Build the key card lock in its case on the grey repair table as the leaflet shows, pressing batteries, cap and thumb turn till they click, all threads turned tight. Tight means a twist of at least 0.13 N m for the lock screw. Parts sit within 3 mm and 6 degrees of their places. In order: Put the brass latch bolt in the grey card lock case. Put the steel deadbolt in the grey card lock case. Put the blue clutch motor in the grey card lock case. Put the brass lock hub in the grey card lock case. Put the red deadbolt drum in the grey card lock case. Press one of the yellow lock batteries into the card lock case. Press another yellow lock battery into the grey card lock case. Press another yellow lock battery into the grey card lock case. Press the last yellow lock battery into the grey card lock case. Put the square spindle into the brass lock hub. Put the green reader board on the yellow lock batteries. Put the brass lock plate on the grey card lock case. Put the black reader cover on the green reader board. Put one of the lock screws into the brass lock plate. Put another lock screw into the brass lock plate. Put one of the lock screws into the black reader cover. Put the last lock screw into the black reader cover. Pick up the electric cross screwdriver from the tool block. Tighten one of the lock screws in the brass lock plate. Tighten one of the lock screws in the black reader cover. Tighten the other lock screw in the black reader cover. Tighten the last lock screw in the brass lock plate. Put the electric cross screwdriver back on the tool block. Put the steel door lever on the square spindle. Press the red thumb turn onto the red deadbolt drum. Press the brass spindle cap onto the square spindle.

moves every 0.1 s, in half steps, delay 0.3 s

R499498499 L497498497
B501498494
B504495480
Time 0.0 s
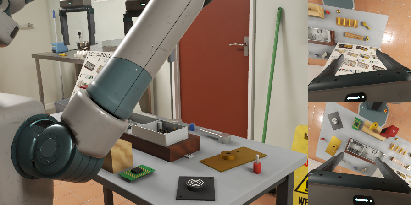C514 R493533514500600500415500553128e518482434 L421526610500600500415500553128e364491555

B508490463
B511485448
B513482440
L505498494 B513481438
B511483444
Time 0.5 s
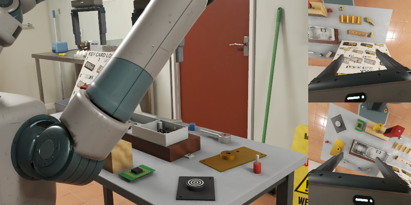C514 R505533504501600499421501561128e522482422 L443526607500600500421501561128e382491558

R492496497 B509487456
B505493472
hold
hold
hold
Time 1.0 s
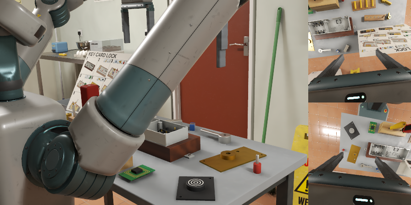C514 R527534481500600500433500574128e528482398 L485526594499600500433499574128e414491557

hold
hold
hold
hold
hold
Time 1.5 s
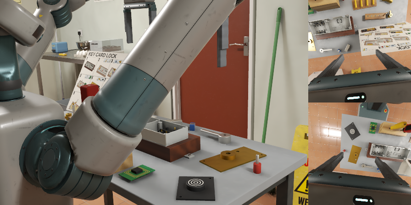C514 R526533482500600500434500575128e527482398 L484526594500600500433500575128e414491557

hold
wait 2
E505506
E524526
E551554
E571575
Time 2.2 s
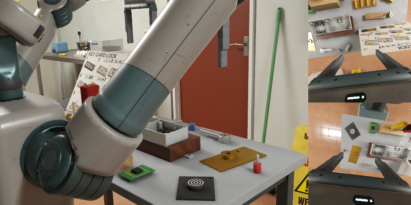C514 R526533482500600500433500575128e527482398 L484526594500600500433500575128e414491557

E573577
E553557
hold
hold
hold
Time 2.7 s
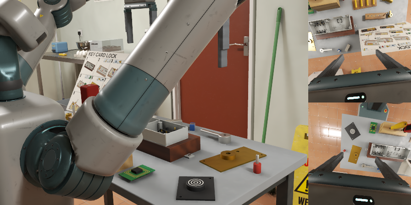C514 R526533482500600500433500575128e527482398 L484526594500600500433500575128e414491557

hold
hold
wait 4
R499500498e505494503 Le499496506
Re507490502 L497500497e496490508
Re510484502 Le492482512
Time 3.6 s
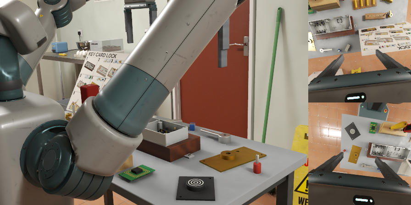C514 R526533482500600500433500575128e527482398 L484526594500600500433500575128e414491557

Re511482501 Le492480512
Re514480501 Le490476513
Re514476501 L499500498e489474515
Re516472500 Le487470516
Re516468500 Le487468519
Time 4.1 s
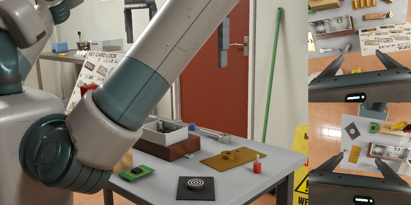C514 R526534482500600499433500575128e529479398 L484527594500600500433500575128e412487559

Re517466502 Le487464519
R496500498e517464502 Le487464519
Re518464503 Le488462520
Re518462503 Le490462519
Re519462505 Le490462519
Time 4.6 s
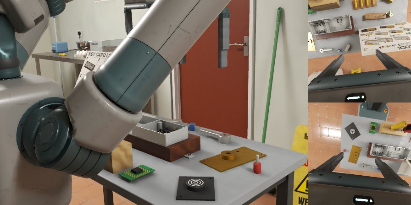C514 R526534482500600499434501575128e531472397 L484527594500600500433500575128e408480562

Re519462505 Le492462519
R499498498e518462506 Le492462519
Re519462508 Le494462518
Re518462509 Le497462518
Re518462509 Le497464518
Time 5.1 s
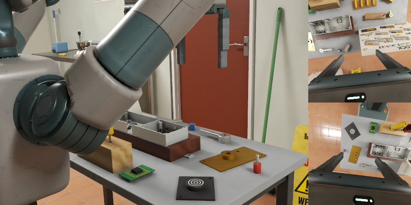C514 R526534482500600499433501575128e535464397 L484527594500600500433500575128e404471566

Re518462509 Le498464517
Re516462510 Le500464516
Re517464512 Le500464516
Re517464512 Le501466514
R497496497e516464513 Le503466516
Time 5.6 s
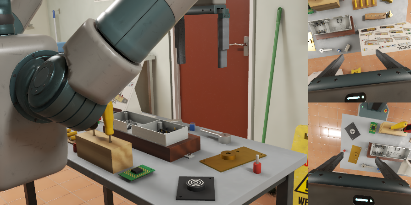C514 R526534482500600499433501575128e538456398 L484527594500600500433500575128e402463569

Re516464513 L499496498e504466515
Re513468513 Le505470512
Re513474513 Le505476512
Re510480512 Le505482509
Re509484511 Le506486508
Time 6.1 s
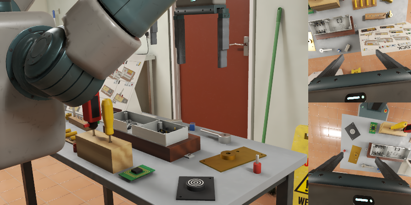C514 R526534482500600499433501575128e540448400 L484527594500600500433500575128e402455572

R499496498
Re506492508 Le505492503
L497496497
hold
hold
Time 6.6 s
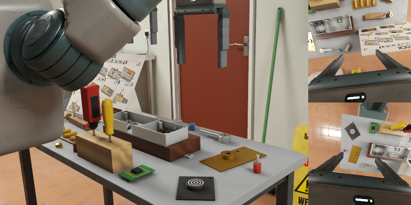C514 R526534482500600499433501575128e542445401 L484527594500600500433500575128e401452573

hold
R499498498
hold
Re502498506 Le507500502
Re504494507 L499498498e508498504
R499500498e506490511 Le508494506
Re509488511 Le508490506
Re510486512 Le508486506
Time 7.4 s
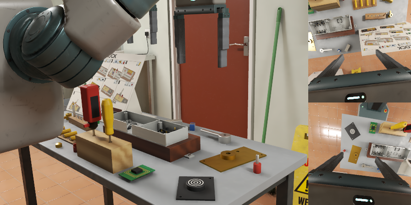C514 R526533482500600500433500575128e542443401 L484526594500600500433500575128e401451573

Re510482512 Le509484508
Re511478514 Le508480509
Re513476515 Le509478511
Re514474517 Le509476511
R497500497e514472520 Le510474512
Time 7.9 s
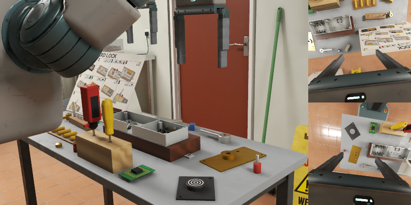C514 R526534482500600499433501575128e543440403 L484527594500600500433500575128e402447575

Re514470520 Le510472512
Re515468521 L497500497e510470512
Re516468523 Le512470511
Re515468524 Le513470513
Re515470524 Le513470513
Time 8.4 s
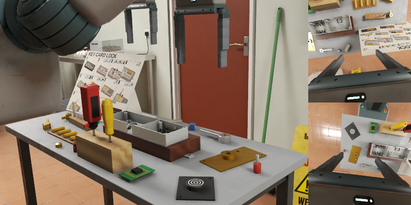C514 R526534482500600499433500575128e546433406 L484527594500600500433500575128e402441577

Re515470524 Le515472511
Re515472524 Le515472511
Re515472524 Le515472511
Re513472525 Le516472510
Re513474525 Le516474510
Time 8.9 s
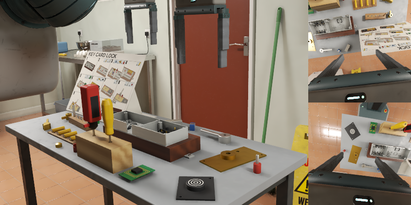C514 R526534482500600499433501575128e548427410 L484527594500600500433500575128e404434579

Re513474525 Le516474510
Re513474525 L499496498e518474509
Re513474525 Le518474509
R497496497e512476527 Le518474509
Re510478525 Le518476509
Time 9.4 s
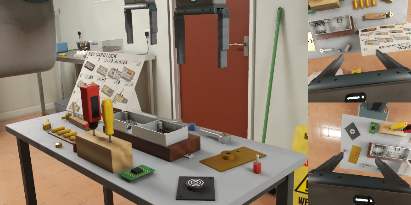C514 R526534482500600499433501575128e551420414 L484527594500600500433500575128e405428581

Re511480522 Le516480507
Re508486519 Le515484506
Re507490515 Le514488504
Re506492513 Le513492503
L499496498
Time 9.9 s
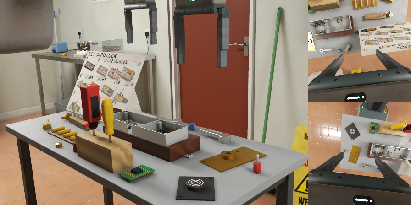C514 R526534482500600499433501575128e553415419 L484527594500600500433500575128e408422583

R499496498e503496510 Le510498502
hold
hold
hold
hold
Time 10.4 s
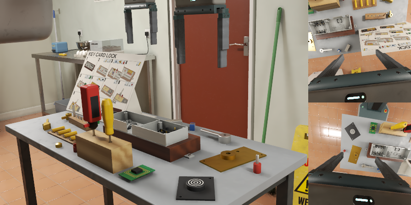C514 R526533482500600500433501575128e553413420 L484527594500600500433500575128e409420583

L478500495500498500460e482512510
L455504496500494500460e455522521
L418518495500486500460e416542536
L391530497500478500460e384562544
L370544496500472500460e364584545
L365550497500466500471e356596539
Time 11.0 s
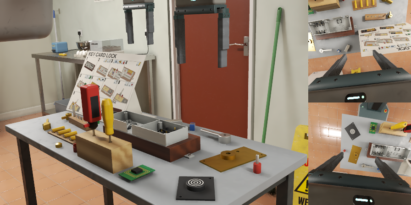C514 R526534482500600500433500575128e553413420 L481527594500600500432500573080e402422586

L364554496500462500500e355604529
L365556497500460500500e359590515
L367560496500458500500e365584503
L367562496500458500500e374570492
L368566495500458500500
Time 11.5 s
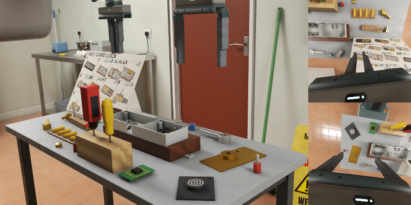C514 R526533482500600500433501575128e553413420 L452538594500600500416500555022e372440593

L370566493500458500500e383556477
L373570494500456500500e388556471
L374572492500456500500e392554467
L376578494500456500500
L378580494500458500500
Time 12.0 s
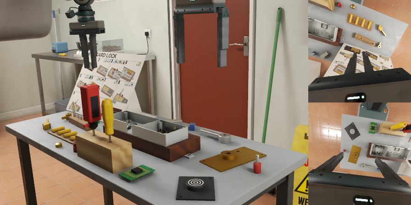C514 R526533482500600500433501575128e554413421 L426552593501600500404501528022e346453590

L383586493500460500500
L387590495501462502500
L392596495501462502500
L402602495501464502500
L418606495500470500500e484528487
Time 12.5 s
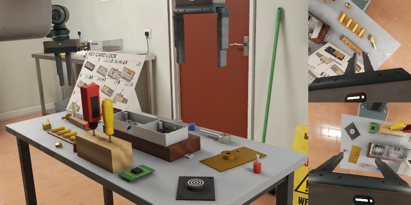C514 R526533482500600500433501575128e554413420 L404567593501600500400501501022e327461581

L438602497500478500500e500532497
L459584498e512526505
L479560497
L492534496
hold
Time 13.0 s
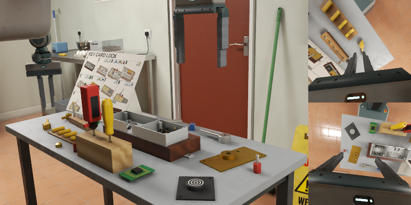C514 R526533482500600500433501575128e554414421 L386590592500600500402500479022e323467579

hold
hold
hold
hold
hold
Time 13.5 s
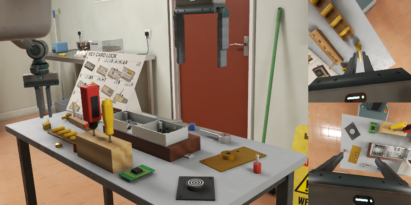C514 R526533482500600500433501575128e554413421 L385594592500600500402500479022e325468580

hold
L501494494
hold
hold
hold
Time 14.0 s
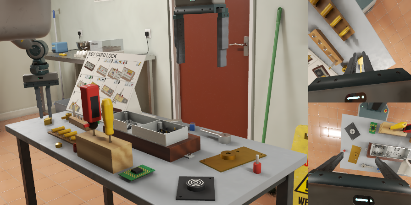C514 R526533482500600499433501575128e554413421 L385595592500600500402500479022e325468580

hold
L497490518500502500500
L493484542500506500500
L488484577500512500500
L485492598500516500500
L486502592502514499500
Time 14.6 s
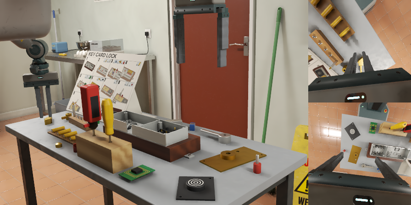C514 R526533482500600500433501575128e554413421 L385594593500600500402500479022e324467579

L489510569502510499500
L494510536
hold
hold
hold
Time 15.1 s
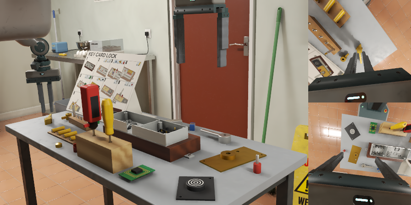C514 R526533482500600499433501575128e554413421 L382594610501600500401501488022e327468581

hold
hold
L499516498501500502500
L499534498
L500546497
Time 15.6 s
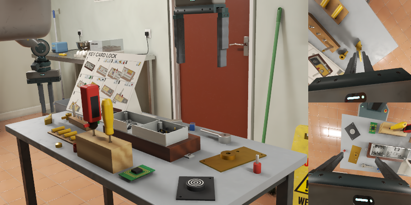C514 R526533482500600500433501575128e554413421 L382594611501600500401501488022e327468581

L502544499500502500500
L500530497
hold
hold
hold
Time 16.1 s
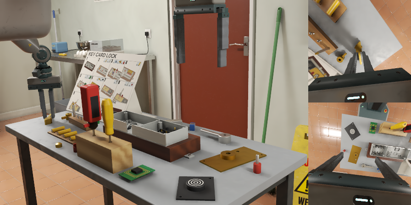C514 R526533482500600499433501575128e554413421 L382602611500600500401500489022e332471583

hold
hold
L499498498500500500478
hold
hold
hold
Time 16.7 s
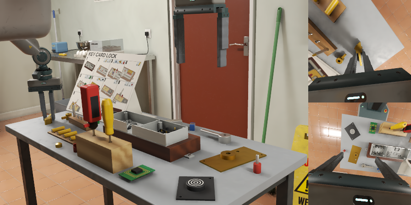C514 R526533482500600500433501575128e554413421 L382603611500600500401500489022e332472583

L500492497
L500480497
L508462488500502500500
L520446471500506500500
L539436447500514500500e486476496
L561434426500522500500e498482501
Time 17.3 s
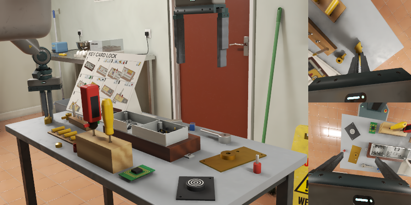C514 R526533482500600499433501575128e554413421 L382600611500600500401500489008e331471583

L577440411500528500500e516484510
L589448403500534500500e531496516
L596454403500536500500e548498523
L597458404498538501500
L600460404500540500500
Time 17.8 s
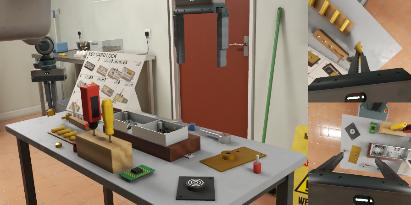C514 R526533482500600499433501575128e554414420 L394589598500600501400500504008e330467583

L601464406500542500500
L605466408499542498500
L608470411497542500500e610508533
L609472412498542501500e626502533
L613474414500542500500
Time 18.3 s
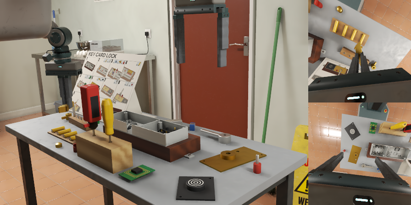C514 R526533482500600499433501575128e553413421 L414582579500600501405500532008e344468588

L614476419500542500500
L616478420499540498500
L618482423499538498500
L621488426499536498500e651508497
L617496432500532500500e650508490
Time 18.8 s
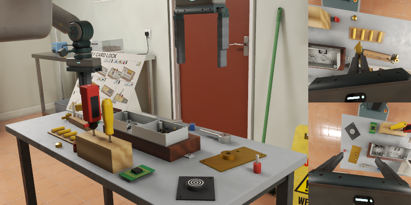C514 R526533482500600499433501575128e553413421 L437578563500600501418499558008e370470594

L612504441500526500500e639510483
L591512453
L561518467499508498500
L533518480
hold
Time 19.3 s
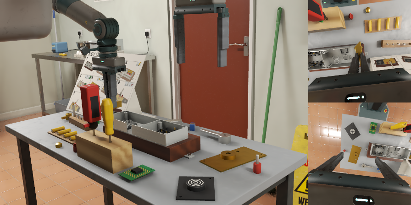C514 R526533482500600500433501575128e553413421 L460578550499600500432499573008e398472592

hold
hold
hold
hold
L500522500501502502500
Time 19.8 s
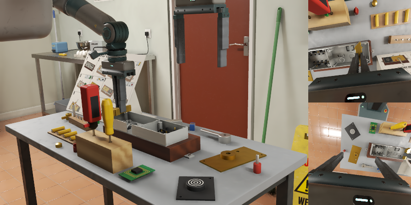C514 R526533482500600500433501575128e553413421 L465580548500600500433501574008e402474591

L500544500
L493548495
L488534492
L489520493
L492516494
hold
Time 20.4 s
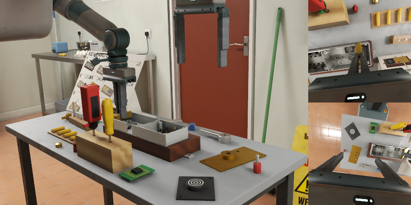C514 R526533482500600500433501575128e553413421 L465587548500600500434500575008e404478590

hold
hold
hold
L497498497
L497494497
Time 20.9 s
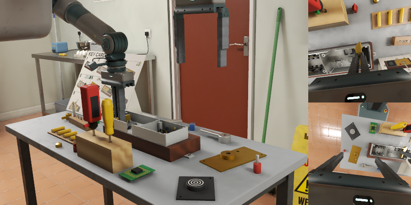C514 R526533482500600500433501575128e553413421 L464589548500600501434500575008e403480590

L497492497
hold
L499498498
L499504498
hold
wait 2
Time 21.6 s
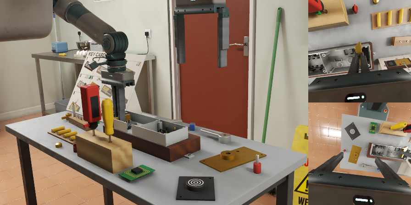C514 R526533482500600500433501575128e553413421 L464589547500600500434500575008e403479590

L499498498
L497494497
L497492497
L497494497
L500498497
L499504498
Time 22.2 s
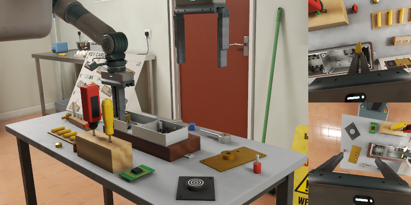C514 R526533482500600500433501575128e553413421 L464589547500600500434500575008e403479590

hold
L499502498
hold
hold
L499498498
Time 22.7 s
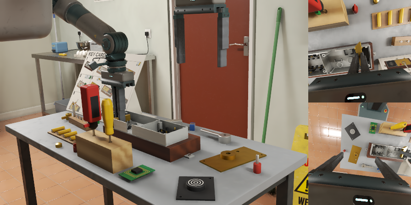C514 R526533482500600500433501575128e553413421 L464589547500600500434500575008e403480590

L500494497
hold
hold
L500498497
L500502497
hold
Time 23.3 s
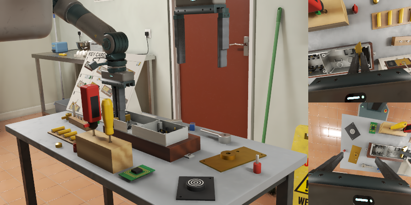C514 R526533482500600499433501575128e553413421 L464589547500600500434500575008e403480590

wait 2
L499498496
L499494496
L499492496
L499494496
R497498497 L499498496
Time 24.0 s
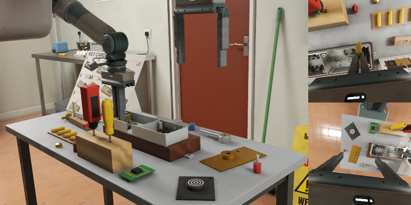C514 R526533482500600500433501575128e553413421 L464589547500600501434499575008e403480590

L499504496
hold
hold
hold
L499498496
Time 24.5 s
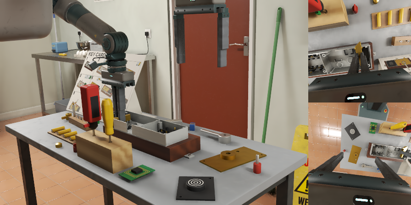C514 R526533482500600500433501575128e553413421 L464589547500600501434500575008e403480590

L499494496
L499492496
hold
L499498496
L499504496
hold
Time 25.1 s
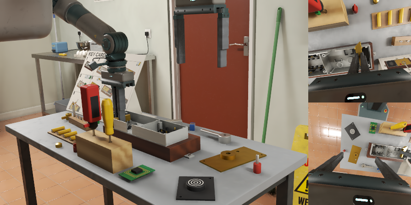C514 R526533482500600499433501575128e553413421 L464589547500600500434499575008e403480590

hold
hold
L502498496
L502494496
L503492497
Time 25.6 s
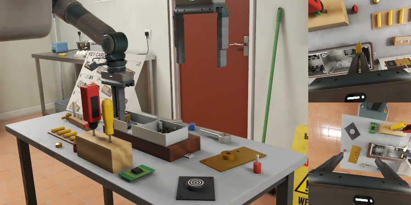C514 R526533482500600500433501575128e553413421 L464589547500600501434499575008e403480590

hold
L502498496
L502504496
hold
hold
hold
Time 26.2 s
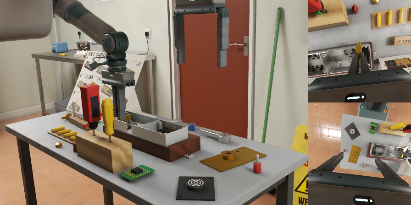C514 R526533482500600500433501575128e553413421 L464589547500600500434499575008e403480590

hold
L500498497
L500494497
L499492498e501492502
Le501492502
L496492498
hold
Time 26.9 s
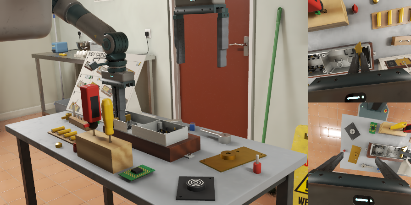C514 R526533482500600499433501575128e553413421 L464589547500600500434500575008e403480590

hold
hold
L499498498
hold
hold
